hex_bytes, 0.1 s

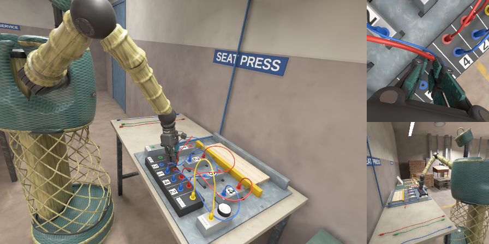R 10 532 786, 22 97 -12, -47 0 -88, 14. Base. Camera 649, 5 38 92, 99 -12 0

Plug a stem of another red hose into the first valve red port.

7F680080D800800800FFF800800800
